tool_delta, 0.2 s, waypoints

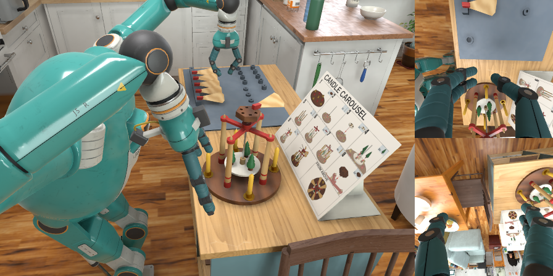R -1 389 416, 34 94 3, -8 0 100, 126, tips 0 -75 146, 12 74 147, -12 74 147. L 65 481 1052, -1 100 2, 99 1 10, 24, tips 0 21 145, 12 -20 147, -12 -20 146. Base. Camera 728, 0 60 80, 100 -1 0

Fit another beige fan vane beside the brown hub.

R500500500500500500500 L559489520501501477501t500500500i500500500m500500500 B500500500
